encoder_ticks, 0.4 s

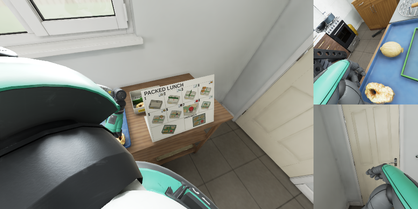R joints -11 124 37 137 53 -59 143, 471 -162 1376, 67 44 -60, 69 -65 30, 96, tips 15 -12 123, 21 106 124, 4 106 125, -13 107 122, -28 104 102. L joints 58 102 -99 127 -82 80 41, 117 380 941, 0 1 -100, 92 39 0, 46, tips 15 -5 124, 15 -89 125, 6 -43 74, -10 -40 66, -21 -39 59. Torso joints 397. Base. Head 40 48. Camera 65 50 1454, 50 43 -75, 64 -77 -1
1921,3462,2470,3607,2647,1374,3677,96,15,-12,123,21,106,124,4,106,125,-13,107,122,-28,104,102,2711,3213,926,3487,1114,2959,2520,46,15,-5,124,15,-89,125,6,-43,74,-10,-40,66,-21,-39,59,397,0,0,2048,2503,2594

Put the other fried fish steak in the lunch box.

1922,3461,2469,3607,2647,1374,3677,96,15,-12,123,21,106,124,4,106,125,-13,107,122,-28,104,102,2679,3150,898,3432,1095,2901,2519,49,15,-3,124,15,-91,125,6,-43,74,-10,-40,65,-21,-39,59,397,0,0,2048,2503,2594
